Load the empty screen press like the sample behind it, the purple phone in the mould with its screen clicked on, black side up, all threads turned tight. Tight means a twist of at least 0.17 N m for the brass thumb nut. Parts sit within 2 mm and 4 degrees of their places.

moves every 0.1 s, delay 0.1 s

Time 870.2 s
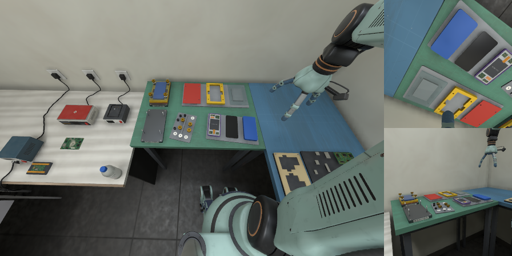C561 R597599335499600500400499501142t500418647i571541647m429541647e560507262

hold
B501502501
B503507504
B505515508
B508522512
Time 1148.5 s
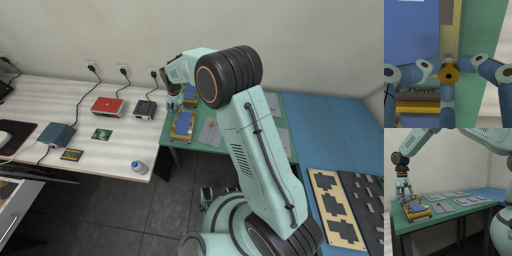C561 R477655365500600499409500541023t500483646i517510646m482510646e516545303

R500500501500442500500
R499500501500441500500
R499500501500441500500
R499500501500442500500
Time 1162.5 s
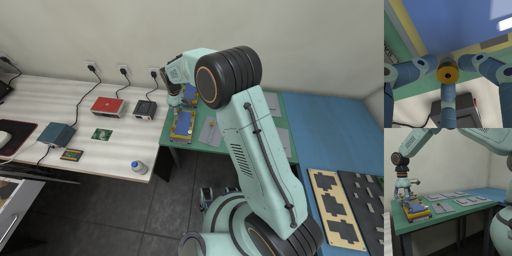C561 R477656365500600499427500431027t500479647i518510646m481511646e516545303

R500500500500446500500
R500500500500459500500
R500500500500474500500t500505500i496498500m504497500
R500500500500488500500
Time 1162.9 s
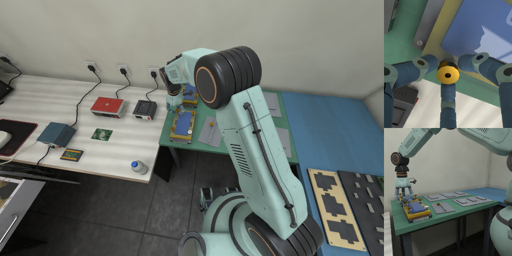C561 R476656365500600499489499401027t500479647i518510646m481511646e516545303

Rt500505500
Rt500501500i499500500m501500500
Rt500506497i493496496m507496496
Rt500511495i487493493m513493493
R500500499500503500500t500514493i484490491m516490491
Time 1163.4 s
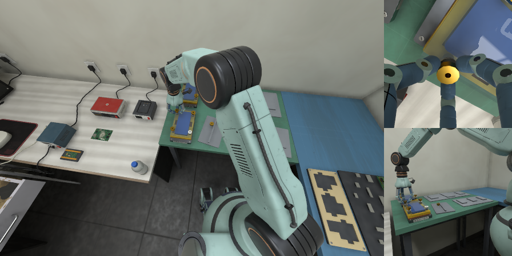C561 R477656365500600499495499400020t500482647i516509646m484509646e516545303

R500499499500515500500
R500499500500529500500i485492492
R500499500500542500500i485494492
R500499500500553500500
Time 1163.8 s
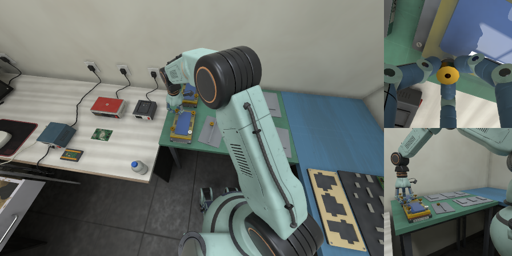C561 R477656365500600499456499410018t500483646i515507646m485509646e516545303

R500499500500557500500
R500499500500558500500
R500499500500558500500
R500500500500558500500
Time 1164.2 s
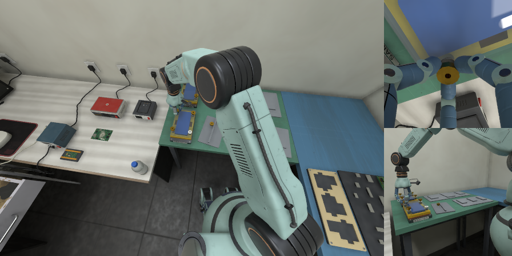C561 R477656365500600499407500464018t500483646i515508646m485509646e516545303

R500500500500558500500
R500499500500558500500
R500499500500557500500
R500499500500557500500
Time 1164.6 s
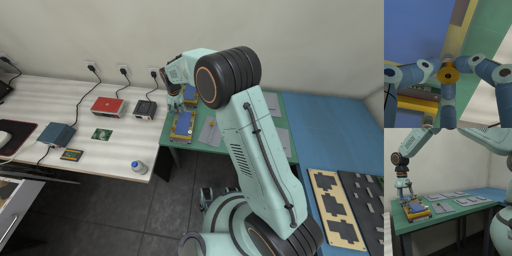C561 R476656365500600499418500557018t500483646i515508646m485509646e516545303

R500499500500558500500
R501500500500558500500
R501500500500558500500
R501499500500558500500
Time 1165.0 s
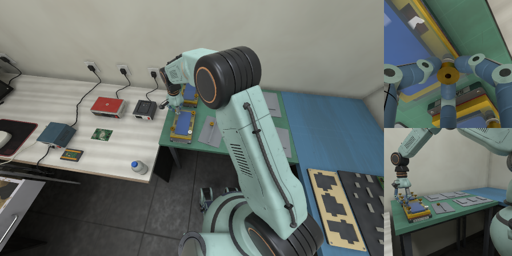C561 R476656365500600499481501598018t500483646i515508646m485509646e516545303

R501499500500558500500
R501499500500559500500t500512494i484494492m514489491
R501499500500559500500
R501500500500558500500
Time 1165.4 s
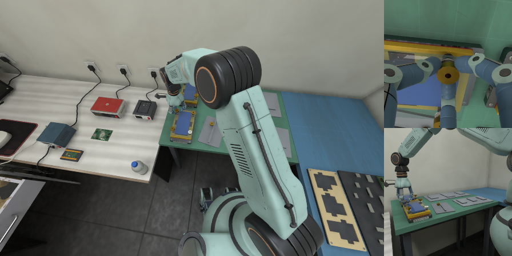C561 R476656365499600499571501570018t500483646i515508646m485509646e516545303

R501499499500558499500
R501499499500558499500
R501500499500558500500
R501499499500558500500
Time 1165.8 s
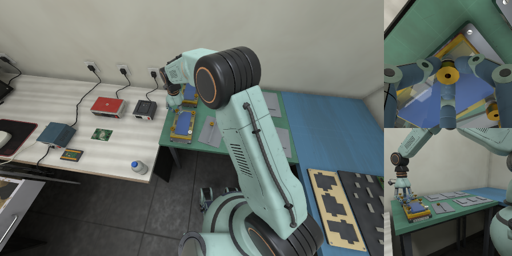C561 R477656365500600499600500491018t500483646i515508646m485509646e516545303

R501499499500558500500
R500500499500553500500
R500499499500534500500
hold
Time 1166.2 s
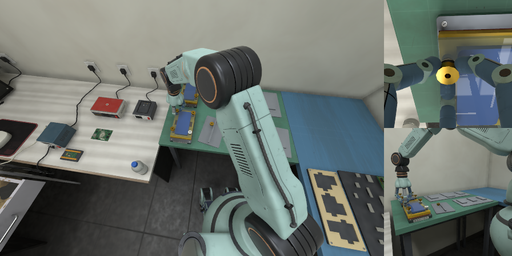C561 R477656365499600499569500428018t500483646i515508646m485508646e516545303

hold
hold
R500499499500493500500t500506497i492497496m508495496
R500499499500484500500t500501500i499500500m501500500
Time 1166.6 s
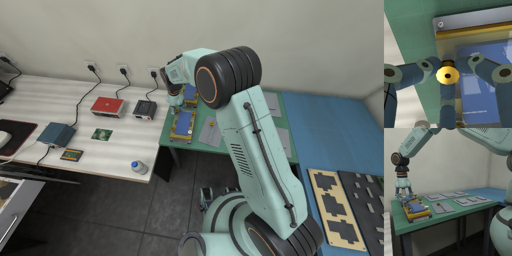C561 R477656365499600499569500427018t500483646i515508646m485508646e516545303

R500499499500467500500t500498500i502501500m498501500
R500500499500451500500t500497500i503501500m498502500
R500500499500444500500
R500500500500443500500
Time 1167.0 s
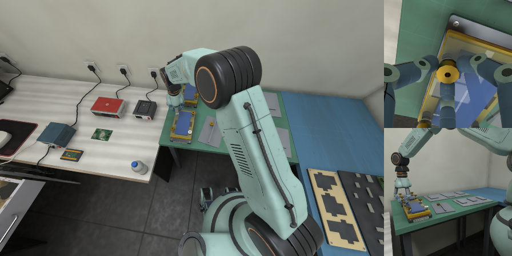C561 R477656365500600499597500476024t500480647i517510646m483509646e516545303

R500500501500443500500
R500500500500443500500
R500500500500444500500
R500500500500444500500t500499500i501501500m499501500
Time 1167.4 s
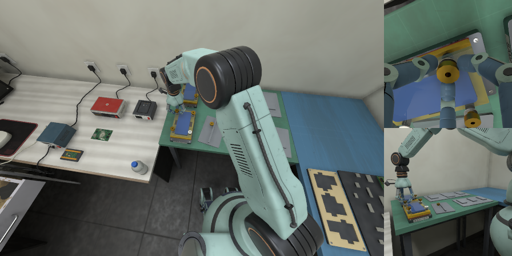C561 R477656365500600499582501558025t500479647i518510646m482510646e516545303

R500500500500443500500
R500500500500443500500
R500500500500444500500
R500500500500443500500
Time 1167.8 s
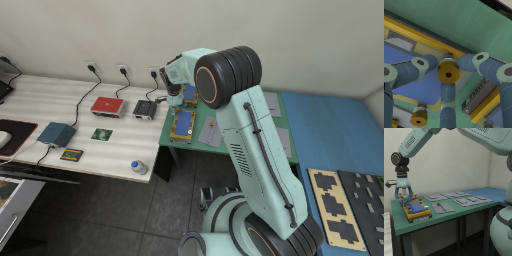C561 R477656365500600500500500600027t500478647i519511646m481511646e516545303

R500500500500443500500
R500500500500443500500
R500500500500443500500
R500500500500443500500
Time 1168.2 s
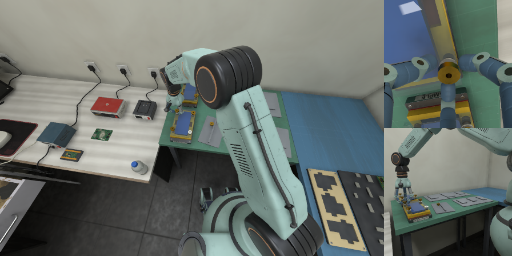C561 R477656365499600500424500565028t500478647i519511646m481511646e516545303

R500500500500443500500
R500500500500443499500
R500500501500442499500
R499500500500443500500
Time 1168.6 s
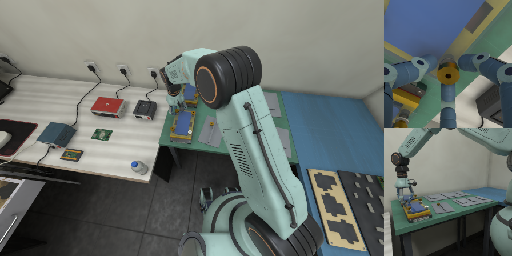C561 R477656365500600500400500495028t500478647i519511646m481511646e516545303

R500500500500444500500
R500500500500444500500
R500500500500444500500
R500500500500445500500
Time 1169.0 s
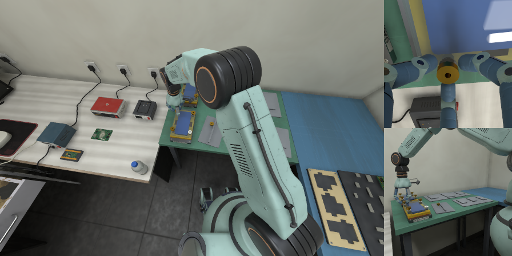C561 R476656365500600499446499416028t500478647i519511646m481511646e516545303

R500500500500458500500
R500500500500474500500t500505500i497498500m504498500
R500500500500489500500
R500500500500497500500t500505500m504498500
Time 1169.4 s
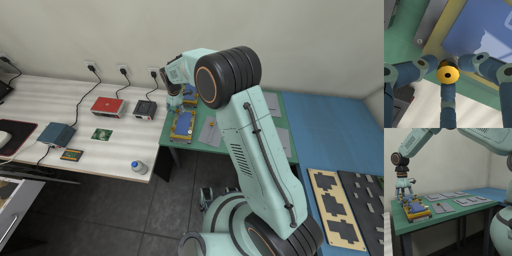C561 R476656365500600499486499401024t500480647i518510646m483510646e516545303

Rt500501500i496498501m499500500
Rt500502499i499500500m501499499
Rt500509496i491495496m510494495
Rt500514493i485492491m517490491
Rt500512495i487493493m515491493
R500499500500501500500t500513494i486492492m515490492
R500499500500508500500
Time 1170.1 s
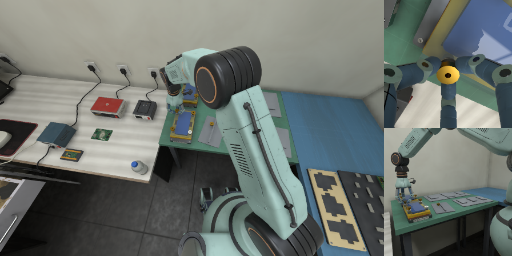C561 R476656365500600499487499401019t500483646i515509646m485509646e516545303

R500500500500518500500
R501499500500535500500
R501499499500550500500
R500500500500557500500t500514494i485491491m516489491
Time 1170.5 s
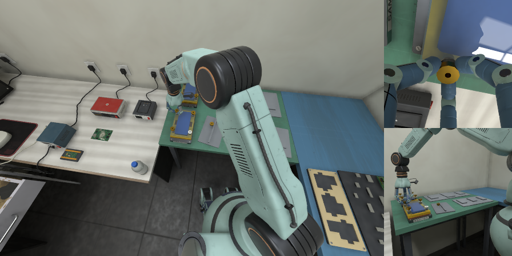C561 R477656365500600499441499419018t500483646i515509646m485509646e516545303

R500500500500558500500t500516492i483490489m518488489
R500499500500558500500t500517491i481488487m520487487
R500499499500559500500t500518490i480488486m521486486
R500499500500559500500i480488487
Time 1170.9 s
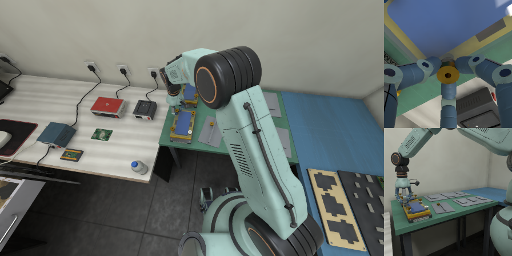C561 R476656365500600500400500494018t500483646i514508645m485510646e516545303

R500499500500559500500
R500499500500559500500
R500499500500560500500
R500499500500559500500
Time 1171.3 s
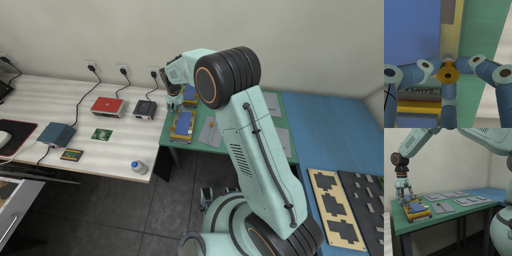C561 R476656365500600500425500566018t500484646i514509645m486510646e515546303

R500499500500558501500
R501499500500558501500
R501499500500559500500
R500499500500559500500
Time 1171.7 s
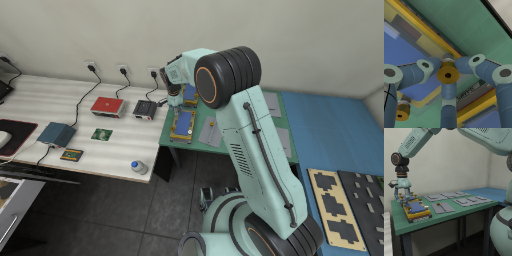C561 R477656365500600499503501600018t500484646i515509646m486510646e516546303

R500499499500558500500i480487487m519485487
R500499500500559500500
R500499500500559500500
R500499500501560500500
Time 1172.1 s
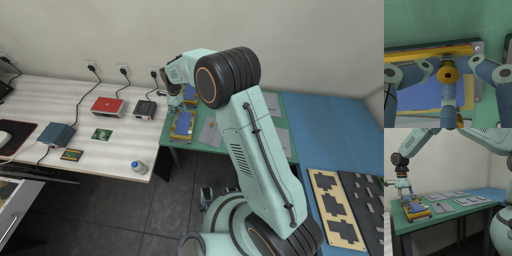C561 R476656365500600499579501561018t500483646i515508646m486509646e516546303

R500499500501559500500
R500499500500558500500
R500499500500557500500
R500499500500549500500
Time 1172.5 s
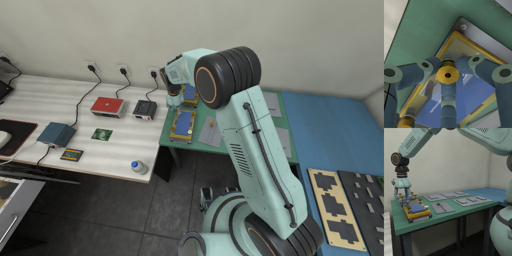C561 R477656365500600499595500468018t500483646i515508646m485509646e516546303

R500499500500539500500
R500499500500529500500
R500499500500521500500t500513494i487491492m513488492
R500499500500511500500
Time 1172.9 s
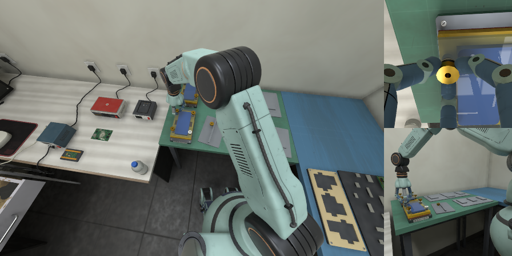C561 R476656365499600499569500428018t500483646i515508646m485509646e516546303

hold
Rt500513494
hold
Rt500510495i490493494m510492494
R500499500500494500500t500503498i496497498m504497498
R500499500500484500500t500499500i501501500m499500500
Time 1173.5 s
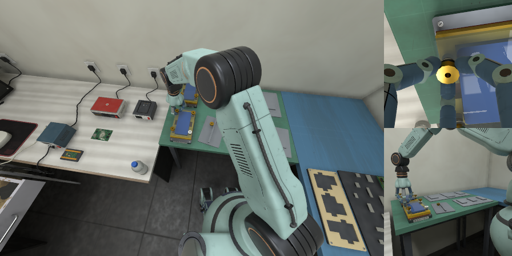C561 R476656365499600499569500427019t500483647i515508646m485509646e516546303

R500499500500469500500t500497500i503501500m497502500
R500500500500456500500t500497500i503501500
R500500500500451500500
R500500499500449500500t500499500i500500499
